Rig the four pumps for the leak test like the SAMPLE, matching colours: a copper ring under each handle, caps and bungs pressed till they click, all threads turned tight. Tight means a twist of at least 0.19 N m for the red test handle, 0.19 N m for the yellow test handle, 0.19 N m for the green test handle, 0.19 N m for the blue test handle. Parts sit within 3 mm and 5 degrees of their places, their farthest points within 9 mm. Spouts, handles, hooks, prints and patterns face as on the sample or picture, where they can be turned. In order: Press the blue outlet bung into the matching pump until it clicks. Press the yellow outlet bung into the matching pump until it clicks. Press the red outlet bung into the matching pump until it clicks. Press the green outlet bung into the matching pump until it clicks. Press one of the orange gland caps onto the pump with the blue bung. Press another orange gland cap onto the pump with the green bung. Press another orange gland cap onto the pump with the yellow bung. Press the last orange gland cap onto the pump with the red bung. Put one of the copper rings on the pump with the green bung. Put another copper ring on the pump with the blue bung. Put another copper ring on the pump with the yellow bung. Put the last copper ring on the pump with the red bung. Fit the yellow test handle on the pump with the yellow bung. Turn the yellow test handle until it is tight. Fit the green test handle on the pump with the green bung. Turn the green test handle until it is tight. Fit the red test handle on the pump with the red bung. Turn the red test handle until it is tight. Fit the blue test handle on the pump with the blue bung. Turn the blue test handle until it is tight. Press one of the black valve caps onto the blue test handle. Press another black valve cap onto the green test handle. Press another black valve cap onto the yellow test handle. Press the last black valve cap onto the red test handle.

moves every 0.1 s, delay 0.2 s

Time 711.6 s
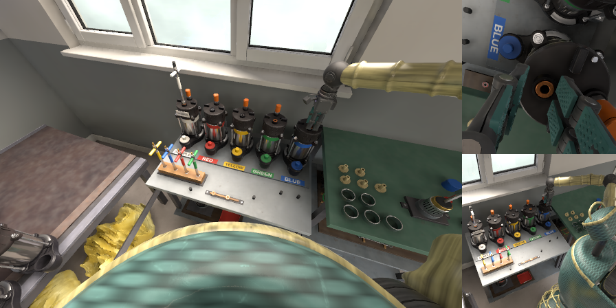C550 R593625402500600500529500596034e655533304

R454515466
R452519468e491500513
R451522470
R451525472
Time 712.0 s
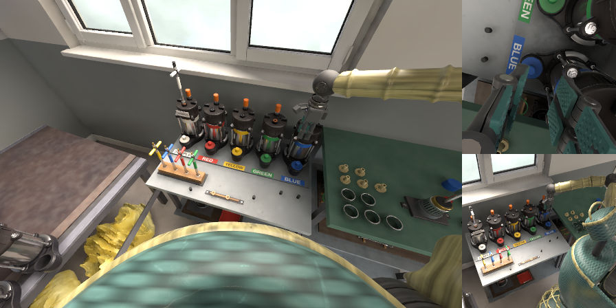C550 R578627388501600501529499596034e655531303

R451526474e479500527
R450527474e476504530
R450527475e472504532
R451528476e468505534
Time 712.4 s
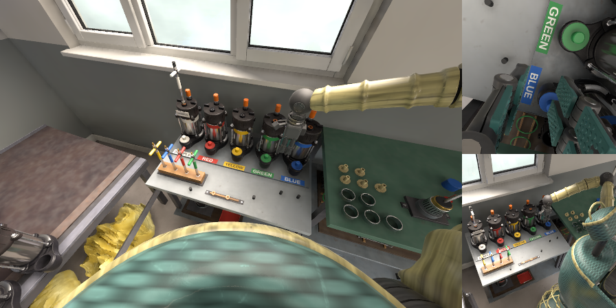C550 R559636377501600500529499596034e647531313

R451529477e465507535
R451529477e463510535
R452530478e460513535
R452532478e458515535
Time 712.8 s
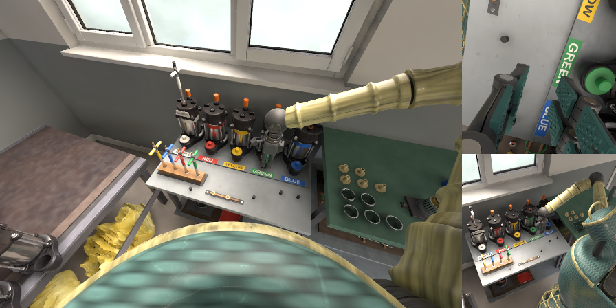C550 R536650365501600500529500596034e633533328

R453533478e455520534
R455534479e453524532
R457537480e455528529
R460539481e455530526
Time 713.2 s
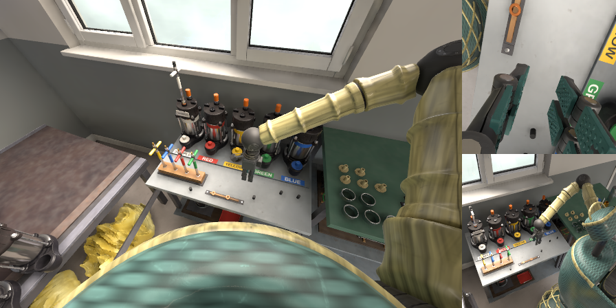C550 R515664355501600500529500596034e614539344

R468538485e464532520
R477534490e473531514
R488527494
R495519497
